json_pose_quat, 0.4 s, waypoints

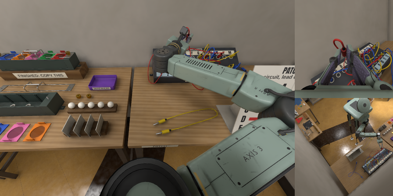R 819 -213 1109, 82 -58 3, -54 -79 -28, 15. Base. Head -2 47. Camera 236 -3 1312, 68 -2 -73, -3 -100 0
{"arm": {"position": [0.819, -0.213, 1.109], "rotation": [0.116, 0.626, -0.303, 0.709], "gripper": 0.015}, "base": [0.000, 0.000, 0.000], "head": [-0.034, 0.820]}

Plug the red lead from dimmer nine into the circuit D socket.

{"arm": {"position": [0.869, -0.234, 1.058], "rotation": [0.079, 0.679, -0.342, 0.645], "gripper": 0.000}}
